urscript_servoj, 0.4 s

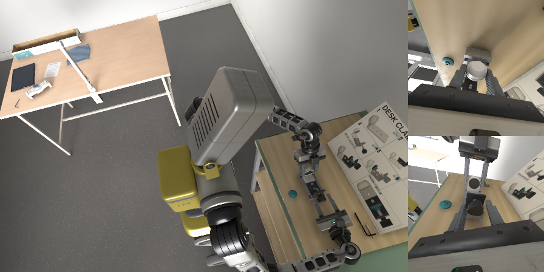R joints 18 26 -10 82 -78 82 -105, 450 -125 74, 6 97 -24, 92 4 39, 44. L joints 53 22 -59 94 -112 83 152, 446 -2 77, 1 -42 -91, 100 4 0, 44. Torso joints 459. Base. Camera 42 -331 1106, 0 52 -86, 97 -20 -11
servoj([0.3082, 0.4454, -0.1800, 1.4393, -1.3556, 1.4397, -1.8354]) # right
rq_move(153) # right
servoj([0.9315, 0.3795, -1.0342, 1.6492, -1.9512, 1.4557, 2.6506]) # left
rq_move(154) # left
set_torso([0.459])
set_base([0.000, 0.000, 0.0000])

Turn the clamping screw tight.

servoj([0.1759, 0.3451, -0.0364, 1.4832, -1.3419, 1.3708, -2.6746]) # right
rq_move(245) # right
servoj([0.9322, 0.3791, -1.0339, 1.6495, -1.9503, 1.4565, 2.6512]) # left
rq_move(178) # left
set_base([0.000, 0.000, 0.0005])
